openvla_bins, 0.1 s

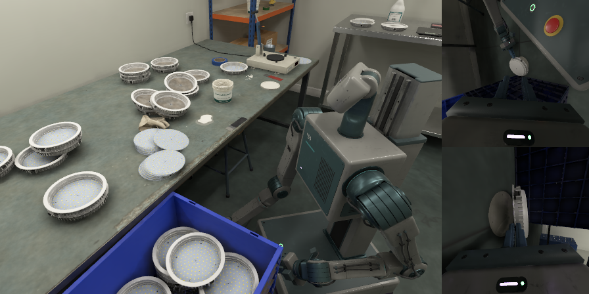R -30 605 1430, -39 82 -41, -18 -51 -84, 3. L 220 475 1076, -50 28 82, 51 86 2, 26. Camera 1412, -1 -81 -59

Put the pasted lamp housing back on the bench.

128 123 124 129 128 127 0 128 128 128 128 128 128 61
